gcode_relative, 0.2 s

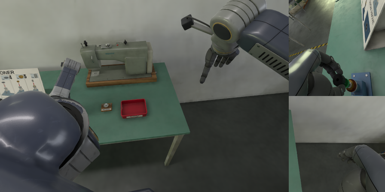R 540 83 443, 0 0 -100, 100 0 0, 96, tips 15 -12 123, 21 106 124, 4 106 125, -13 107 122, -28 104 102. L 228 686 145, 0 0 -100, 94 -35 0, 18, tips 15 -31 124, 24 -64 125, 6 -64 125, -10 -43 56, -22 -42 51. Camera 97 48 751, 53 37 -76, 58 -82 0

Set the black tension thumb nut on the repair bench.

T2 G91 G1 X-2.2 Y-3.7 Z14.7 A0.0 B0.1 C-1.5 S3.4
